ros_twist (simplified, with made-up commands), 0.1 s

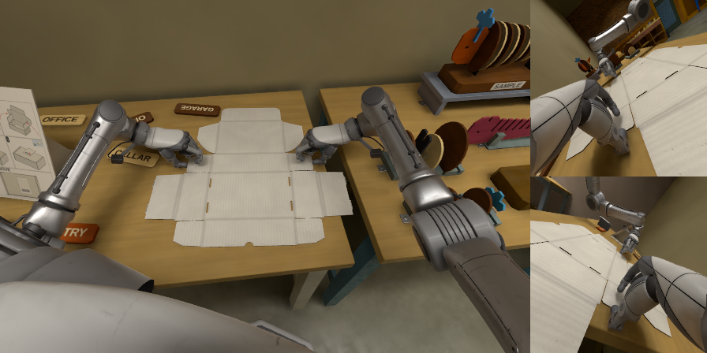R 637 102 14, -13 32 -94, -34 87 35, 16, tips 15 26 125, 18 70 124, 7 47 80, -11 43 72. L 499 417 14, 15 -32 -94, -40 84 -35, 16, tips 15 -26 124, 18 -69 124, 7 -47 80, -11 -43 71. Base. Head 22 54. Camera 122 30 626, 55 22 -81, 38 -93 0

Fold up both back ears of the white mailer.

right_twist: {linear: {x: 0.003, y: 0.016, z: 0.062}, angular: {x: 0.16, y: 0.07, z: -0.02}}
right_gripper: {position: 0.002}
right_thumb: {thumb_x: -0.002, thumb_y: 0.012, thumb_z: -0.005}
right_index: {index_x: 0.000, index_y: 0.000, index_z: 0.000}
right_middle: {middle_x: 0.000, middle_y: 0.000, middle_z: 0.000}
right_ring: {ring_x: 0.000, ring_y: 0.000, ring_z: 0.000}
left_twist: {linear: {x: 0.007, y: -0.014, z: 0.054}, angular: {x: -0.23, y: -0.12, z: 0.01}}
left_gripper: {position: 0.002}
left_thumb: {thumb_x: -0.002, thumb_y: -0.012, thumb_z: -0.005}
left_index: {index_x: 0.000, index_y: 0.000, index_z: 0.000}
left_middle: {middle_x: 0.000, middle_y: 0.000, middle_z: 0.000}
left_ring: {ring_x: 0.000, ring_y: 0.000, ring_z: 0.000}
cmd_vel: {linear: {x: 0.000, y: 0.000}, angular: {z: 0.00}}
head: {pan: 0.00, tilt: 0.00}
